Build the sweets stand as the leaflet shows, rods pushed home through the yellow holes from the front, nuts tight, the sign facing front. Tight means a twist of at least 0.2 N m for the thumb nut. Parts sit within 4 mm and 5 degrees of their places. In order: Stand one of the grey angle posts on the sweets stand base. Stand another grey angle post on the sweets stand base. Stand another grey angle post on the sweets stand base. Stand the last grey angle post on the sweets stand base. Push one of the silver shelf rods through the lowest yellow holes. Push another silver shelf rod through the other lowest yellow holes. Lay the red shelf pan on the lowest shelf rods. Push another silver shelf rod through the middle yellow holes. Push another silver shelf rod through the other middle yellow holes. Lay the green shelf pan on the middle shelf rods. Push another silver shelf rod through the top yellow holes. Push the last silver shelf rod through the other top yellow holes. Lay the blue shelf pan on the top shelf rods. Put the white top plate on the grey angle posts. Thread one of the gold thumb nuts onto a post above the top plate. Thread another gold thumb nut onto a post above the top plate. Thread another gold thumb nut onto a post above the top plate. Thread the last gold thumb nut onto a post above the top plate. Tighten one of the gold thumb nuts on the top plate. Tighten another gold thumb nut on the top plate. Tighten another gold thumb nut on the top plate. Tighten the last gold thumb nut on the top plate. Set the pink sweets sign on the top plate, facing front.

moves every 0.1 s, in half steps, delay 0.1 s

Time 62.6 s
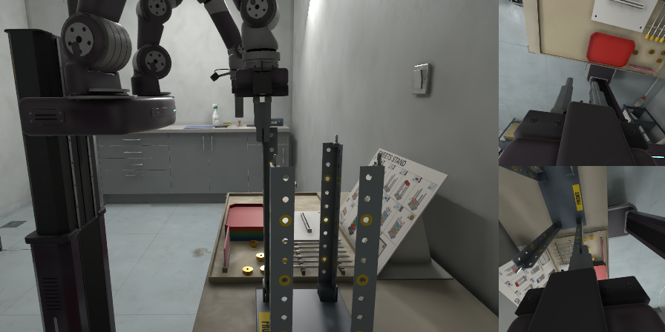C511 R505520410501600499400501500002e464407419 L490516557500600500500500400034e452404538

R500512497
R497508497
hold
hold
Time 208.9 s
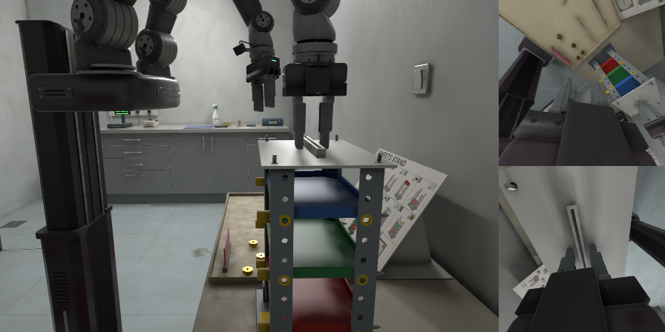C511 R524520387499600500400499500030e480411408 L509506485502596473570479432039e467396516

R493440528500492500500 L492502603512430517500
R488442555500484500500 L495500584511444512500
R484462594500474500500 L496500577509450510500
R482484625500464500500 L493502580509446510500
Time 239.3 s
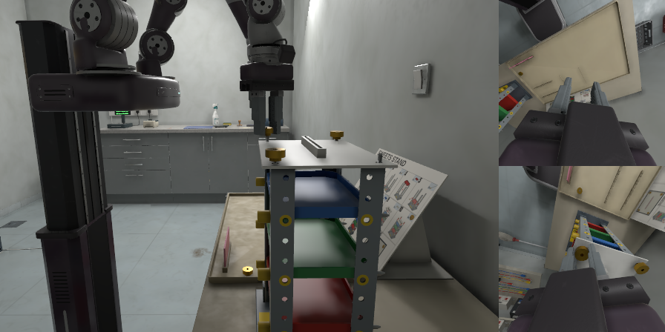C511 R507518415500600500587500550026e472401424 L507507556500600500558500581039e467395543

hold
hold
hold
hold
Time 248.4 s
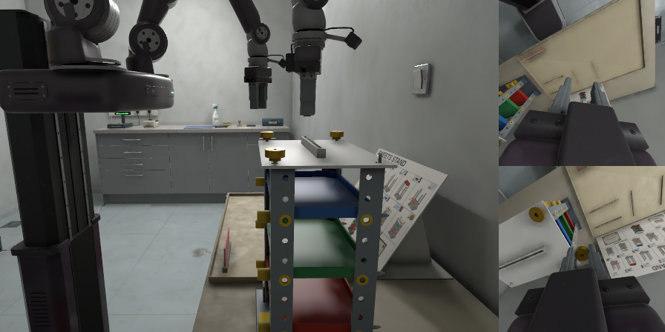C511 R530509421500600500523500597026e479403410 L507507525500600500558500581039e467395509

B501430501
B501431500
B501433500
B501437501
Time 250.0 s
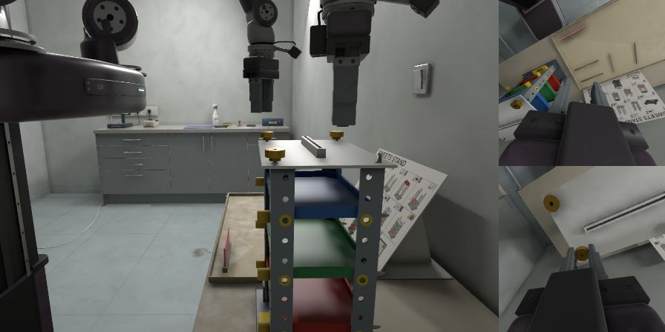C511 R530509362500600500523500597026e480403353 L507508466500600500558500582039e467395452

L497500438
L498500412
L495500402
L496500411
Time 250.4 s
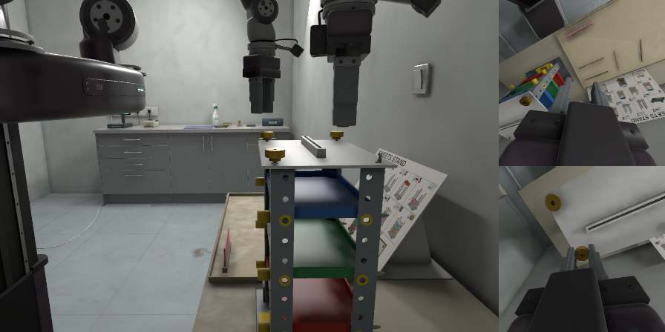C511 R530509361500600500523500597026e480403353 L507508452500600501558499582039e467394444

R498500499 L496502427
R497508500 L498502433498502499500
R497516500 L497502432
R496522499 L498500418
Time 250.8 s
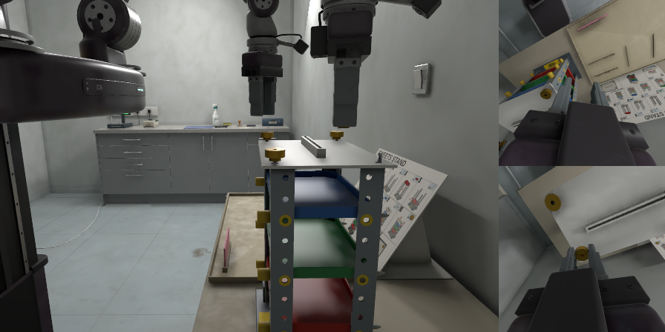C511 R530510361500600500523500597026e481404353 L507508437500600501559499581039e467394436

R496522499501498498500 L497500404
L497500409
L496502429
R497498500500500500500 L496500461
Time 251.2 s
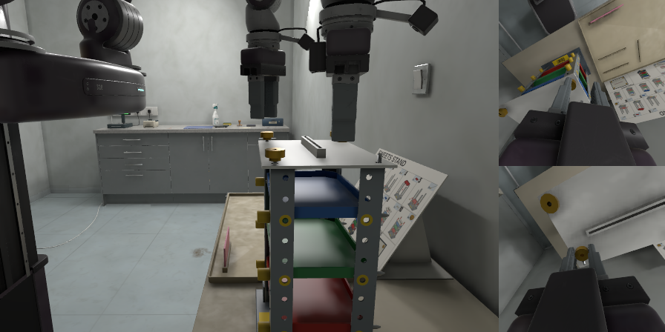C511 R530514361500600501522499598026e482406353 L507509419500600501559499581039e468395427

hold
hold
L499498502
hold
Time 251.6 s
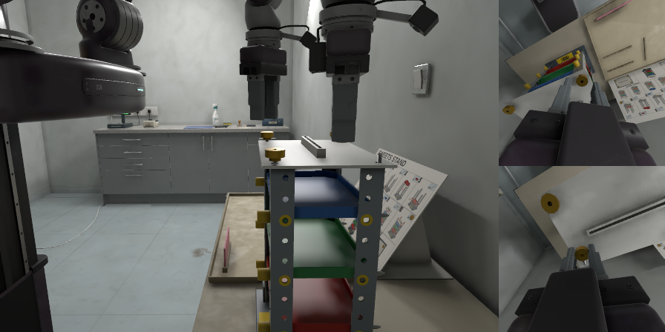C511 R530514361500600500522500598026e482406353 L506509416500600501559499581039e468395427

hold
hold
hold
hold
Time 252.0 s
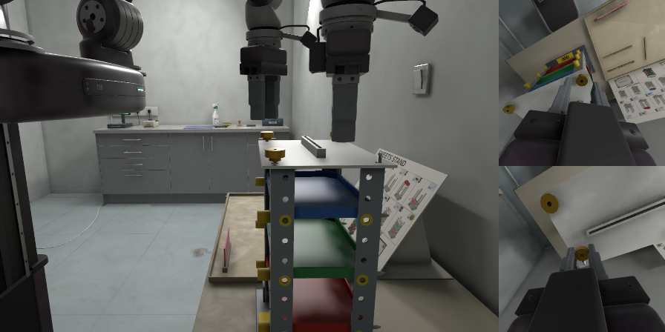C511 R530514361500600500522500598026e482406353 L507509415500600500559500581039e468395427

L497500503
hold
hold
hold
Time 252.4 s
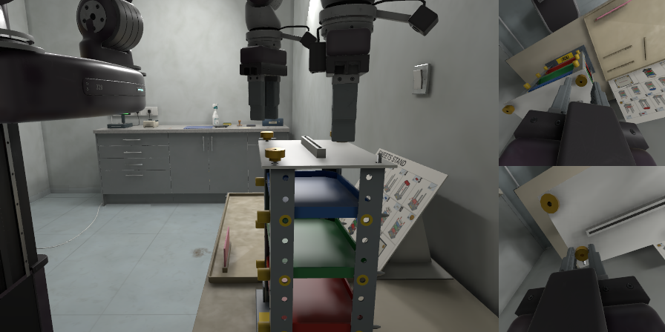C511 R530514361500600500522500598026e482406353 L507509416500600500559500581039e468395427

R527498489 L503516497
R557498482 L505536494
R559506482 L504542495
R543512486 L503536497
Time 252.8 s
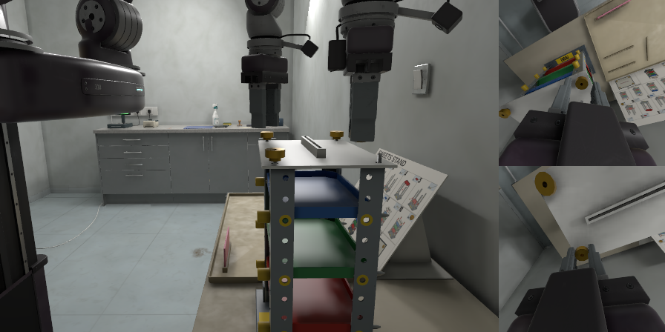C511 R539514358499600501522500598026e487411352 L508515415500600501559500581039e472399425

R519510493 L497520500
R501504498
R494504501
R496506502
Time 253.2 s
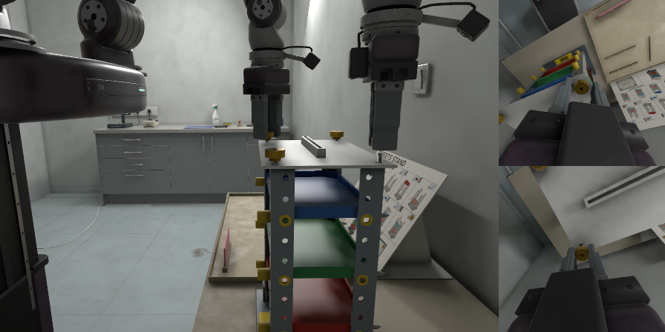C511 R542516357500600500522499598026e489413351 L507518415500600500559499581039e474400425

R499508502
R500510500
hold
hold
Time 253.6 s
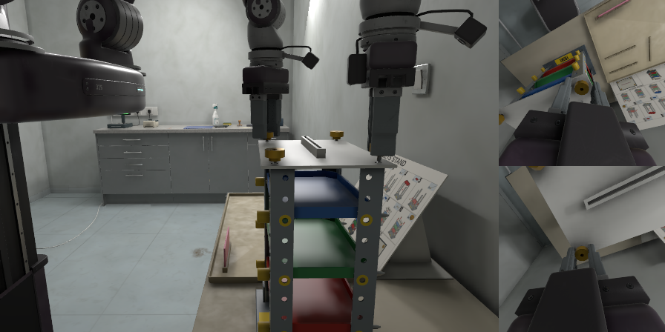C511 R542518357500600501522500598026e490414352 L508518415500600500559500581039e474400425

hold
hold
hold
hold
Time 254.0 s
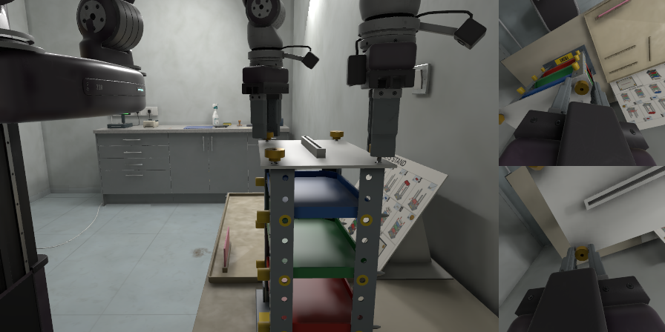C511 R542518357500600500522499598026e490414352 L507518415500600500559499581039e474400425

R499504502
R497508500 L498498499500502500461
R497506500 L497498500
L497498500500500500500
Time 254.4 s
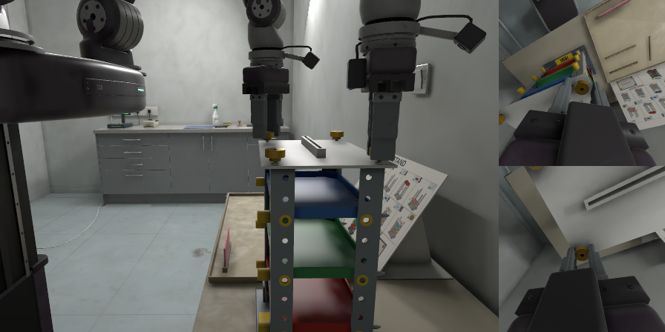C511 R542519357500600500522500598026e490415352 L508518415500600500559500580025e474400425

hold
R497500500500508500504 L497498500500508500496
R497502500500550500500 L497498500500550500500
R497502500500594500500 L497498500500594500500
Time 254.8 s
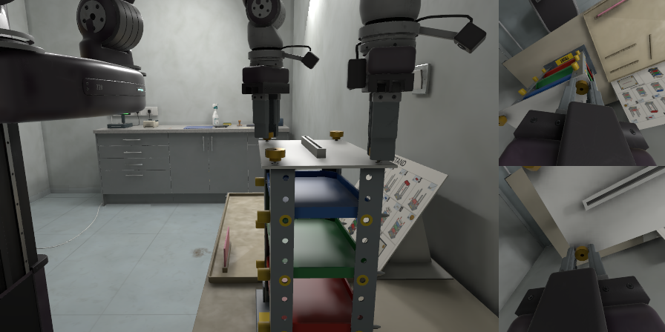C511 R542519357500600500536500593026e490415352 L508518415500600500570500571025e474400425

R497502500500618500500 L497500500502616501500
R497502500503622500500 L498500499502620501500
R497502500503622500500 L498500499500622503500
R497502500502624501500 L497500500499622502500
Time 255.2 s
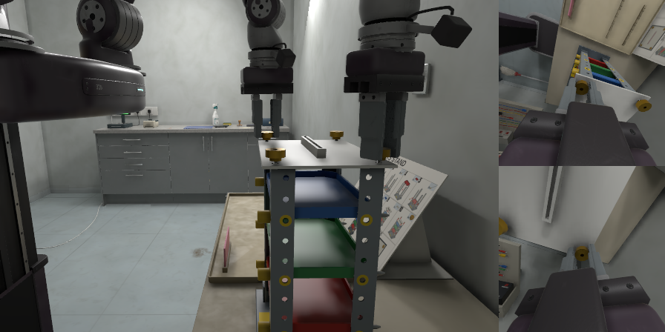C511 R542519358500600500594500533026e490415352 L508518415500600501600500492025e474400425

R497502500502624501500 L497500500499622502500
R497502500502624501500 L497500500499622502500
R497502500502622501500 L497500500502622501500
R497502500502622501500 L497500500502622501500
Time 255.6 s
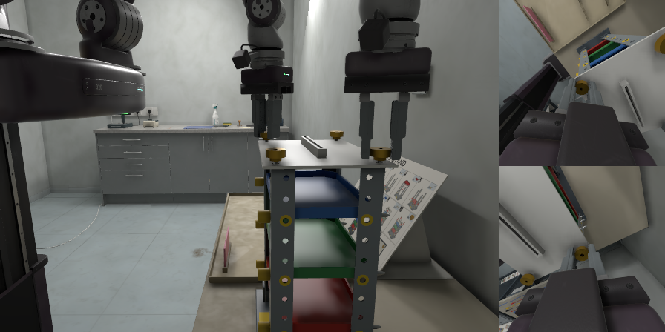C511 R542519358500600500585500447026e490415352 L508518415500600500556500417025e474400425

R497502500502624501500 L497500500502622501500
R497502500502624501500 L499500502502622501500
R497502500502622501500 L499500502502622501500
R497502500502622501500 L497500500502622501500
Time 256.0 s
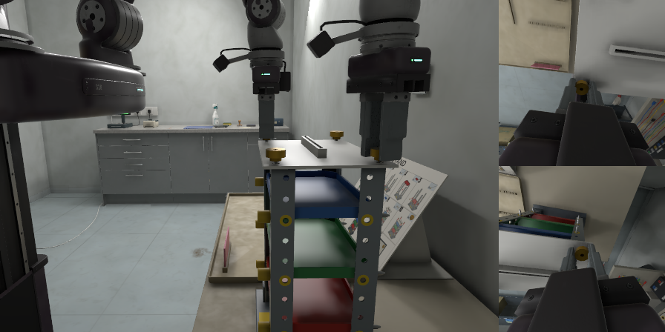C511 R542519358500600500512500401026e490415352 L508518415500600500471500404025e474401425

R497502500503624500500 L497500500502622501500
R497502500503624500500 L497500500502622501500
R497502500503624500500 L497500500502622501500
R497502500502624501500 L497500500502622501500
